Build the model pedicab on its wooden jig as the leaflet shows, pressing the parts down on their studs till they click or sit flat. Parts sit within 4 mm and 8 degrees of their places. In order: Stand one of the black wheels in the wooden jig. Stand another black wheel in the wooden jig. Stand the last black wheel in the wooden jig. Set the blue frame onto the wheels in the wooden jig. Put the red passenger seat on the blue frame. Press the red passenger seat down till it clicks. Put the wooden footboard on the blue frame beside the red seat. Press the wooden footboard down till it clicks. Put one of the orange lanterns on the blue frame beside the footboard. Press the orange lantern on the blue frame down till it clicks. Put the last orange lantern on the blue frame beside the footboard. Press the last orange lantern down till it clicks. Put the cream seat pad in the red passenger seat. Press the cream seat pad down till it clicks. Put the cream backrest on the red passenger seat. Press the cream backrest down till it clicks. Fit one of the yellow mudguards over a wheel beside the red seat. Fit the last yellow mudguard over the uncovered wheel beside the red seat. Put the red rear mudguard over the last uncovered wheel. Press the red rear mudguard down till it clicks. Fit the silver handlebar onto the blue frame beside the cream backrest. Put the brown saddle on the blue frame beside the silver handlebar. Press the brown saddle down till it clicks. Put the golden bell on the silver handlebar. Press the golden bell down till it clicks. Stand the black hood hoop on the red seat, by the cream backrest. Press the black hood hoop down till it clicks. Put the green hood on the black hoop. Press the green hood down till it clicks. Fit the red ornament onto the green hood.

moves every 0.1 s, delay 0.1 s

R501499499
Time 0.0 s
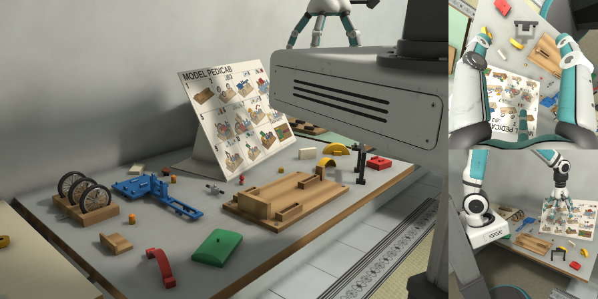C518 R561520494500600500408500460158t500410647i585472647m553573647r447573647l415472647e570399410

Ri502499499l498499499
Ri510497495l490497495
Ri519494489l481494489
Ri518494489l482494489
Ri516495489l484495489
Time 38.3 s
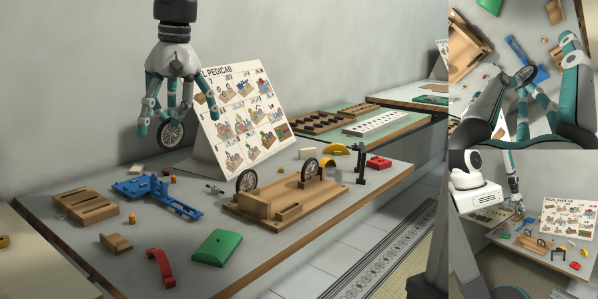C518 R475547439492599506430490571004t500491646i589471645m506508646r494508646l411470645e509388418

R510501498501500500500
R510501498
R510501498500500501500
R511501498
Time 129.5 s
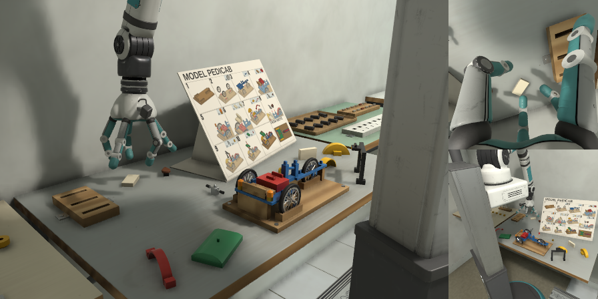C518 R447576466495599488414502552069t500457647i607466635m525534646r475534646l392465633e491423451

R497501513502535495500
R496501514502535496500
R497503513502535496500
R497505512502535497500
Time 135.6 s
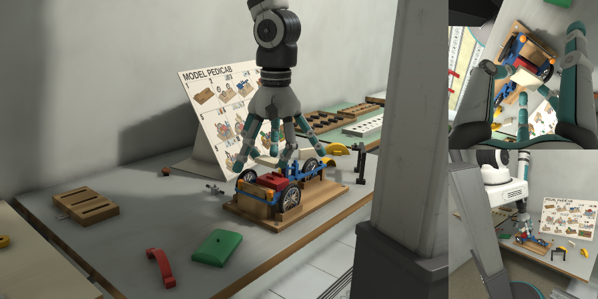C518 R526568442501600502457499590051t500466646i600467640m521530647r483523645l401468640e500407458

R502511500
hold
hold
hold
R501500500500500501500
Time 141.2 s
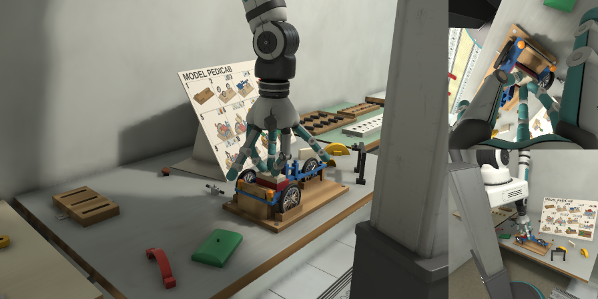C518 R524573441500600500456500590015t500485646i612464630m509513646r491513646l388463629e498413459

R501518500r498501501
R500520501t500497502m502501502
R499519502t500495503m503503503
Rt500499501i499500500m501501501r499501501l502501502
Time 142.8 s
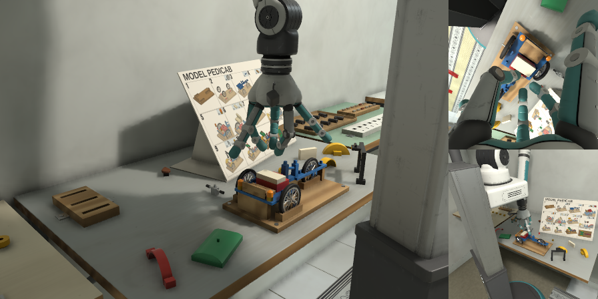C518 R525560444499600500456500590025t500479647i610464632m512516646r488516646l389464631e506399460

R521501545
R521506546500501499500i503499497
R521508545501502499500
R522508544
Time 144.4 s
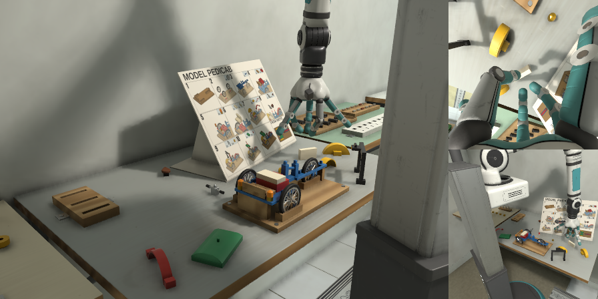C518 R560575519500600500463500593025t500479647i613463629m512516646r488516646l389464631e562413495

R502515502
R500508500
hold
R500499499
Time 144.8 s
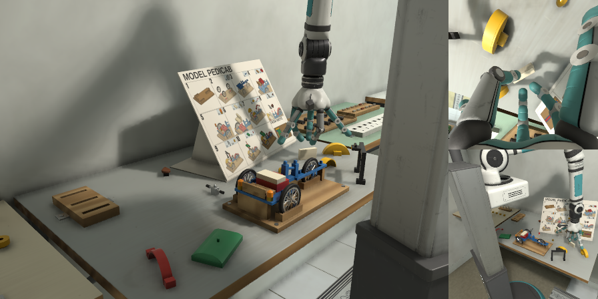C518 R561582522500600500463500593025t500479647i613463629m512516646r488516646l389464631e563420497

hold
hold
R501504500500502500500
R502510501500503500500
R502513500
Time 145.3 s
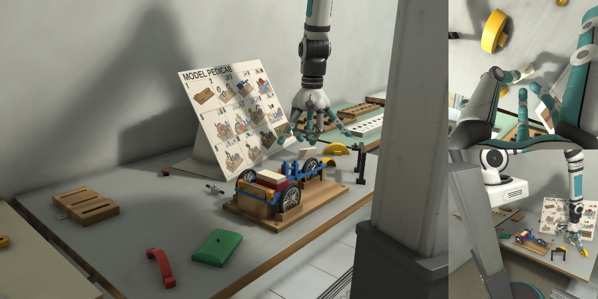C518 R561582522500600500464500593025t500479647i613463629m512516646r488516646l389464631e563421497

R501514500
R500511499
R500507499
hold
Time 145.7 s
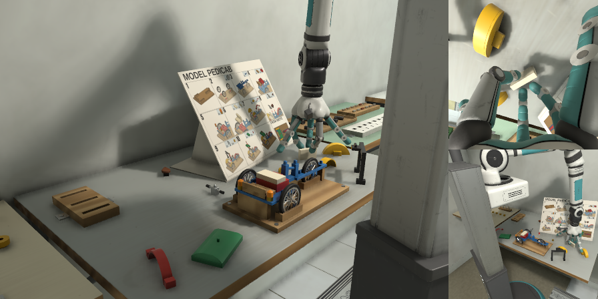C518 R561588522500600500466500594025t500479647i613463629m512516646r488516646l389464631e563426498

hold
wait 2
Rt500502500m499499501r501500501
Rt500506500m498497501r503497501
Rm497496500r503496500
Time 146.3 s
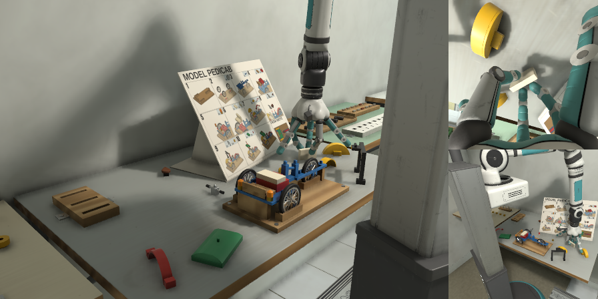C518 R561589522500600500466500594025t500480647i613463629m512516647r488516646l389464631e563427498

Rt500506500m496495500r504495500
Rt500506499m496495499r504495499
Rt500506500m497495500r503495500
Rt500502499m499498499r501498499
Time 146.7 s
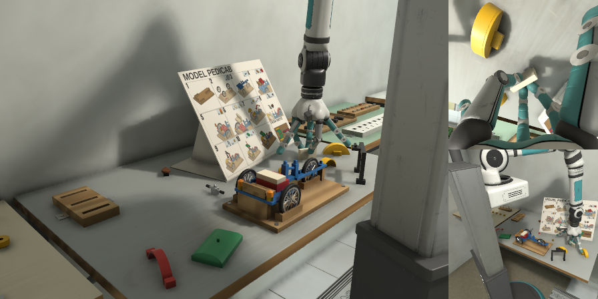C518 R561589522500600500466500594013t500486647i613463629m508512647r491512647l389464631e563427498

Rt500516490i497501502m491488491r508488491l500500499
Rt500529476i494502505m484477480r516478480l503501502
Rt500537466i494502505m480471471r520472471l505502505
Ri494502505r519472472l505502504
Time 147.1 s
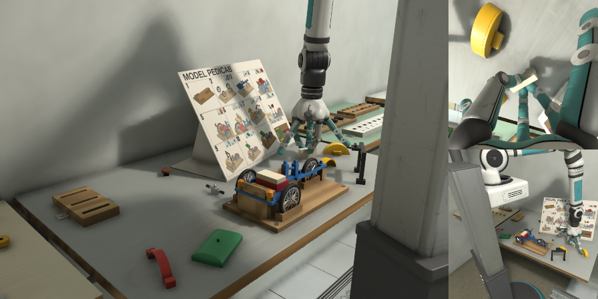C518 R561589522500600500466500594008t500488646i610464631m507510646r493510646l392465633e563427498

Rt500534469i494502505r518472473l504501503
Ri494502505l504501503
Ri494502504l506502504
Ri494502504r518471473l504502503
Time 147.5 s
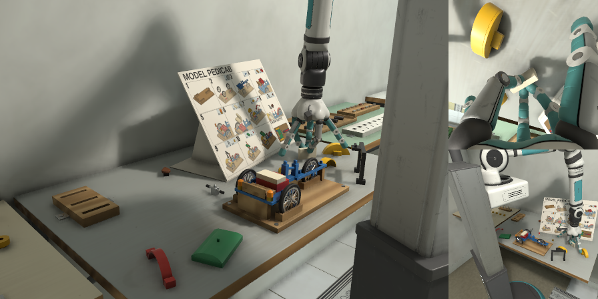C518 R561589522500600500466500594007t500490645i603467637m506510646r494511646l397467638e563427498

R500497499i493502504
R499486497500503500500i493502504m482471472l503501502
R498474492500506500500i493502504l502500501
R492469479500511500500
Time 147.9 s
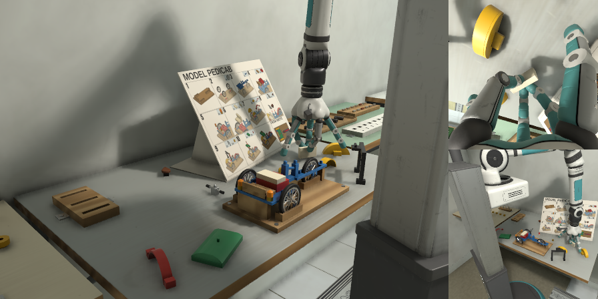C518 R561587522500600500467500595007t500489645i595469642m506510646r494510646l402468641e563425498

R486471466500515500500i496501502r517471473l501500500
R483476458500518500500l502501501
R481481454500519500500
R481484453500518500500l503501502
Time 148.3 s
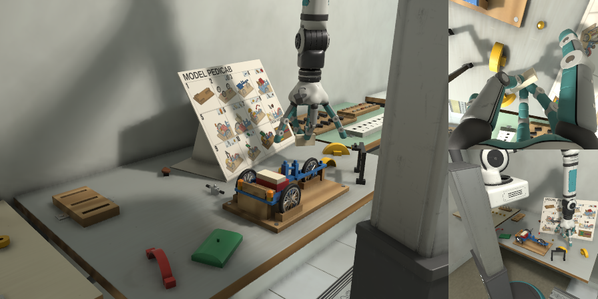C518 R555575510500600501488499599007t500489645i590470645m506510646r494510646l404469642e558411494

R481485453500518500500
R480486452500519501500
R480487452500519501500
R481487452500519500500
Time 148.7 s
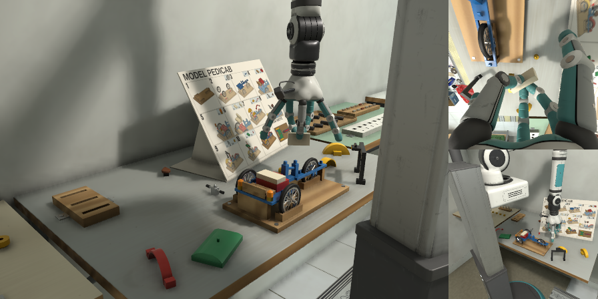C518 R547568489500600501516499599007t500489645i590471645m506510646r494510646l407470644e546404489

R481486452500519500500m483470472l500500499
R481487452500518500500
R481488452500518500500
R480490452500519501500l503501501
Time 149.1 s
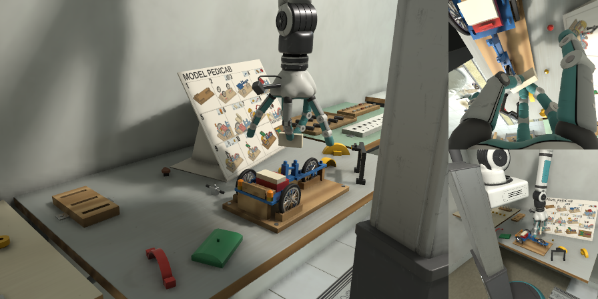C518 R538563468501600502543498590007t500489645i590471645m506510646r494510646l408470644e530399480

R481493453501519501500
R485502460501517500500
R489510469500513500500
R494516483499508501500
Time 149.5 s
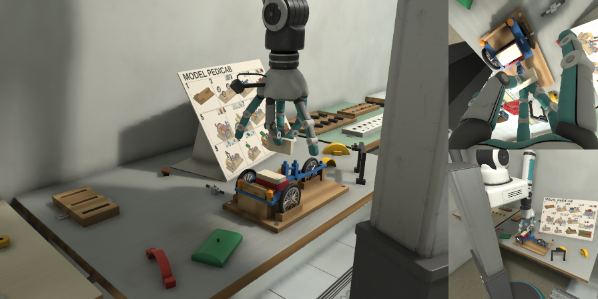C518 R529560449502600503566496575007t500489645i590471645m506510646r494510646l410471644e509399464

R499518494499504501500
R502512500r516470473
R501503500
hold
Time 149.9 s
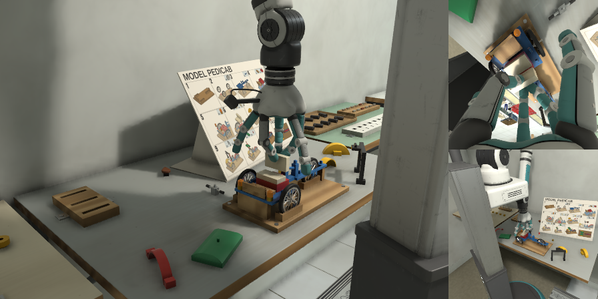C518 R527567444502600502571497570007t500489645i590471645m506510646r494510646l410471645e503407462

hold
R502501500501500501500
R503503501m484469472
R503504501
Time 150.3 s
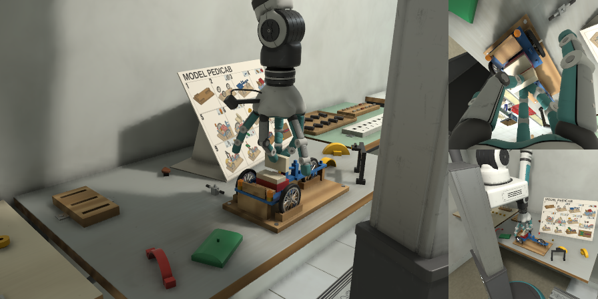C518 R527567444501600503571497570007t500489645i590471645m506510646r494510646l410471645e503408462

R502505500
R501505499
R501504500
R501502500
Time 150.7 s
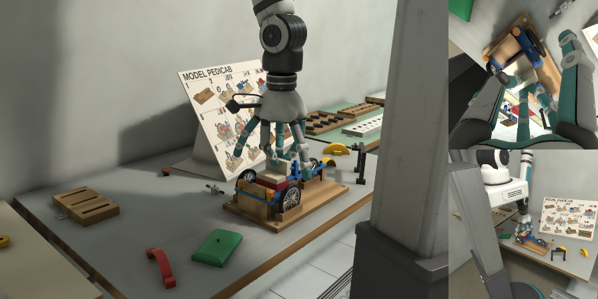C518 R528570444501600503571497570007t500489645i590471645m506510646r494510646l410471645e502411463

hold
hold
R501501499t500527478m486476480r513477481
R501502499t500510494m495491495r504491495
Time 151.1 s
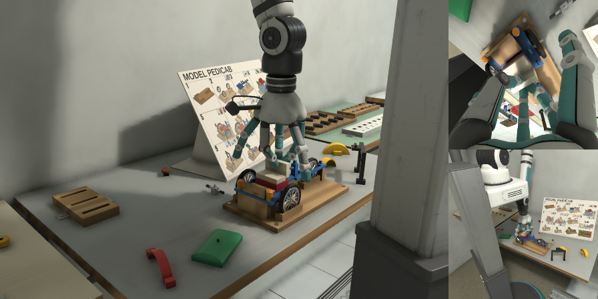C518 R528570445501600503571497570007t500489645i590471645m506510646r494510646l410471645e502411463

R501502500t500499500m501500500r500501500
Rm500501500
Rm501501500r500501500
Rt500500499r500500499
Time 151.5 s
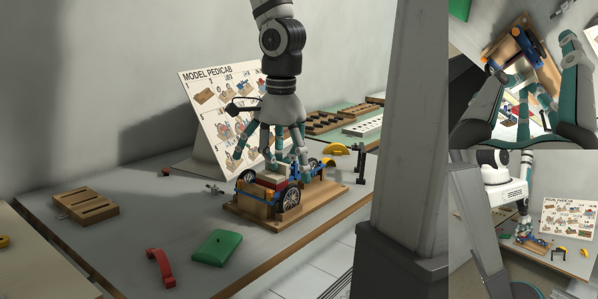C518 R528571445501600503571497570011t500487646i590471645m507512647r493512646l410471645e502412463

Rt500498499m502502499r498502499
R502499499t500497499m502502499r498502499
R502496499m502502499r498502500
R501492500t500498500i505498497l495498497
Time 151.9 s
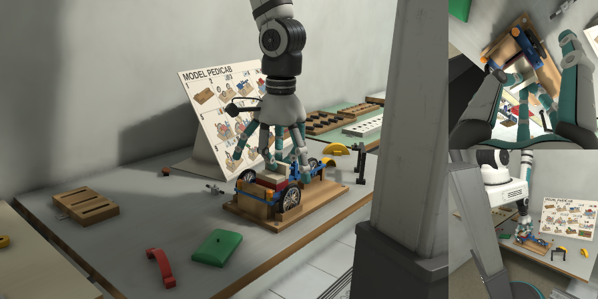C518 R528571445501600503571497570015t500485645i590471645m508513646r492513645l410471645e502412463

R501489500t500499501i513496492m501501501r499501501l488496493
R502488499t500499501i513496492r499500501l487496492
R501492499t500499501i513496491m501500501r499500501l485495490
Ri510497492l488496491
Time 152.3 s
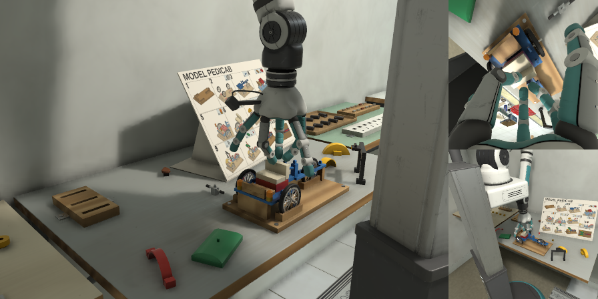C518 R528567445501600503571497570019t500483646i599467639m510515646r490515646l401468639e503408462

R501499500i508497493l491497493
Ri506498496
Rt500501500i505499497m499498500r501498500l497499497
R501499500498500501500t500504500m497496500r503495500
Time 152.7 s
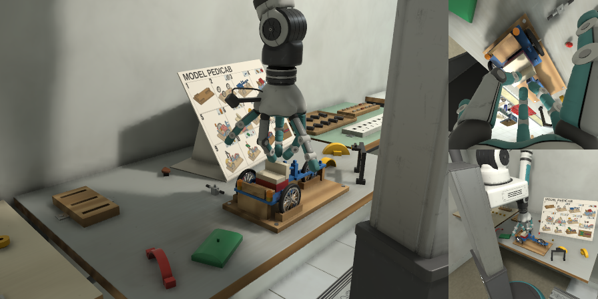C518 R528567445501600503571497570020t500482646i610464631m510515647r490515647l389464631e503407462

R500499500497496502500m497496500
R500499501498478501500t500504501m497496500r503495500
R501500500499459500500t500504500m497495499r504495499
R501500499500450500500t500505500m497495500r504495500
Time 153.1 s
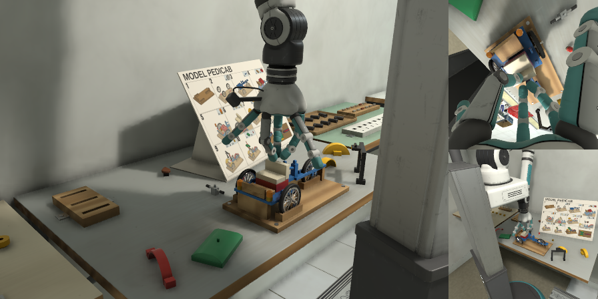C518 R527566445499600500561500579011t500486647i611464631m508511647r492510647l388463629e505407464

R501499499501448501500t500506499m496495499r504495501
R501499499501448501500t500505500m495495502r505495502
R502499500500448500500t500505500m495495501
R502499500500448500500t500504498m494494497r507493497l500500501
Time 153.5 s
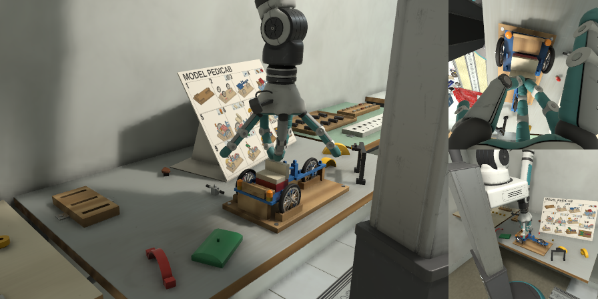C518 R527566445499600500489500599002t500492646i611464631m507507649r494506650l388463629e505407464

R501500500501451500500t500517489i499500501m486484487r515482488l501501502
R501502499501469500500t500522483i494501505m482479483r518478483l506502505
R501505499t500516490i492502507m486486490r514484489l506502505
R501508499t500508495i492502506m491492494r509491494l506502505
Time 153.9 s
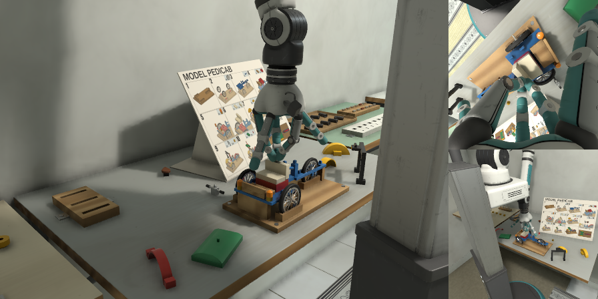C518 R527567445499600500431499572000t500495646i610464632m506503649r495503650l389464631e505407464

R502513499t500501499i493503506m495498498r505498498l506502505
R501516500i497501502l506502505
R501519500i502500498m496500498r505500498l506502504
Rt500504497i505499496
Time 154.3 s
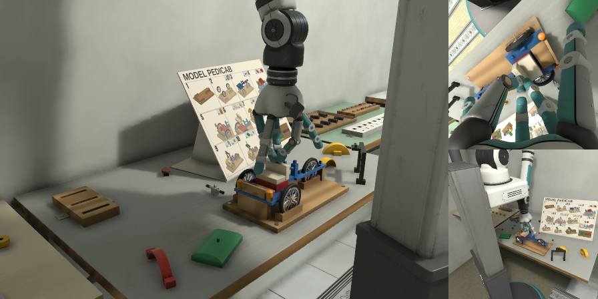C518 R527567445498600501430498571000t500491647i600468640m506501649r494501649l396467637e505408465

Rt500504497i502499498m497501499
Rt500511493i499500500m492495496r509496495l499500499
Rt500526481m483484485r518484484
R503516498t500532475i498501501m481479479r520478478l500499500
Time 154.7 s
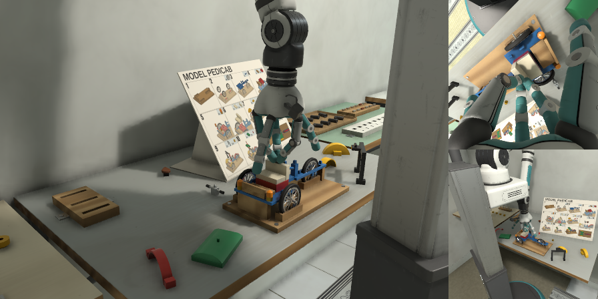C518 R527568445498600501430498571000t500490647i602467638m506500647r495499648l400468639e505408464

R504508498t500522483i502499499m487488487r512489489l498499499
R504498498t500501495i508498495m502507498r500505496l492497495
R503492498t500484500i510497493m510519501r491518499l489497492
R502485499t500482503i509497492m509518500r490519499l490497492
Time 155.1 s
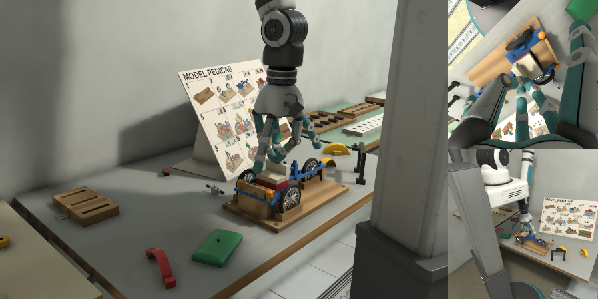C518 R527567445499600501430499571000t500493644i604466637m506502647r494501649l397466637e505407464

R501478499m506515500r492516500
R502475502
R510475513500504501500t500499500i502499498m501503500
R520478526501509501500
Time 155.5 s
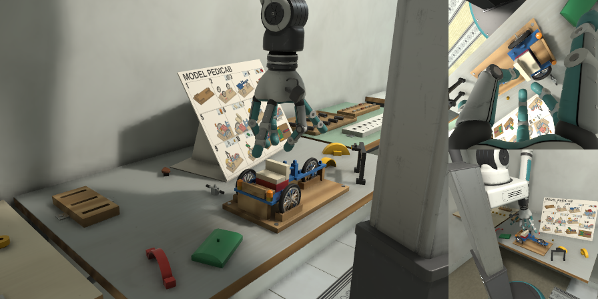C518 R527559445499600500430499571032t500475647i609464632m514519646r486519647l388464630e508398462

R527489537502511502500
R529500542502511502500i504499496
R530506543502511502500
R531509543502512501500
